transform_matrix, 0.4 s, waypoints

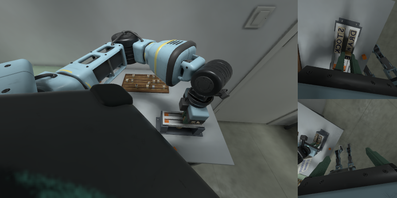R 402 -158 394, 0 0 -100, 0 -100 0, 110. L 410 106 115, 0 0 -100, -70 -72 0, 17. Base. Head 50 51. Camera 172 58 479, 41 48 -78, 76 -65 0
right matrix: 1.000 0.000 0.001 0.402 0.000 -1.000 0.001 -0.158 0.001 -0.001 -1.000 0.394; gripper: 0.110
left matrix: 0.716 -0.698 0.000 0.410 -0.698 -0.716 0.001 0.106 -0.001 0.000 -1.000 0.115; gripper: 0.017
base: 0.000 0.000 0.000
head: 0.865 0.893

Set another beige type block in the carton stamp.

left matrix: 0.716 -0.698 0.000 0.410 -0.698 -0.716 0.001 0.106 -0.001 0.000 -1.000 0.109; gripper: 0.000
head: 0.863 0.892
